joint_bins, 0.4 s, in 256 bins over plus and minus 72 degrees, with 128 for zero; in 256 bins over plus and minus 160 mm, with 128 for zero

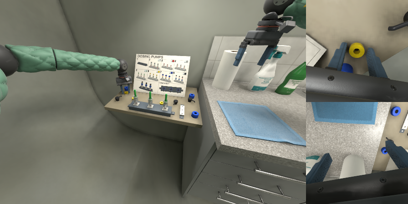R joints 133 74 -104 111 -69 111 -140, 599 -486 302, 0 0 -100, 0 100 0, 110. L joints 111 31 -118 87 109 -74 64, 882 153 16, 0 0 -100, -27 96 0, 41. Torso joints 473. Camera 149 -10 428, 81 -6 -58, -8 -100 0

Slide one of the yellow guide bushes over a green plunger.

128 128 128 128 128 128 128 255 128 128 128 128 128 128 128 57 127
